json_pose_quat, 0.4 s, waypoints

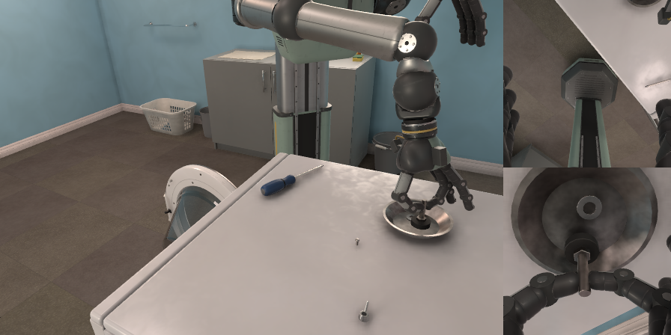R 750 -74 53, 26 7 -96, -5 100 6, 4, tips 0 -14 129, 23 78 145, 0 8 130, -23 77 145. L 555 59 329, 0 0 -100, 0 -100 0, 126, tips 0 76 145, 23 -74 147, 0 -74 147, -23 -74 147. Camera 1249 -515 472, -87 18 -46, 23 97 -6
{"right": {"position": [0.750, -0.074, 0.053], "rotation": [0.132, -0.019, 0.991, 0.032], "gripper": 0.004, "thumb": [0.000, -0.014, 0.129], "index": [0.023, 0.078, 0.145], "middle": [0.000, 0.008, 0.130], "ring": [-0.023, 0.077, 0.145]}, "left": {"position": [0.555, 0.059, 0.329], "rotation": [0.001, -1.000, 0.000, 0.000], "gripper": 0.126, "thumb": [0.000, 0.076, 0.145], "index": [0.023, -0.074, 0.147], "middle": [0.000, -0.074, 0.147], "ring": [-0.023, -0.074, 0.147]}}

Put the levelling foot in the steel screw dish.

{"right": {"position": [0.749, -0.074, 0.044], "gripper": 0.000, "thumb": [0.000, -0.010, 0.127], "middle": [0.000, 0.000, 0.125], "ring": [-0.023, 0.077, 0.146]}, "left": {"rotation": [0.000, -1.000, 0.000, 0.000]}}
